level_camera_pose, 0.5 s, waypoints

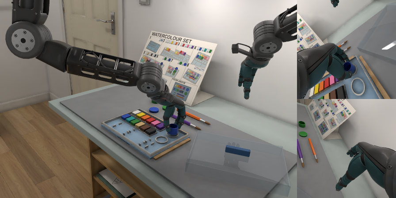R 338 328 840, 0 100 -1, 19 1 98, 96, tips 15 -12 123, 21 106 124, 4 106 125, -13 107 122. L 97 454 795, -1 100 0, -74 -1 -68, 29, tips 15 -25 124, 24 -69 125, 6 -68 125, -10 -43 56. Base. Camera 507, 1 41 91, 100 -3 0
R585582460500600499519501598096t500500500i500500500m500500500r500500500 L524614449499600500426499432029t500500500i500500500m500500500r500500500 B500500500

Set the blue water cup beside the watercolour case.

L524616448499600500426499432014t501486497i499507499m500507498
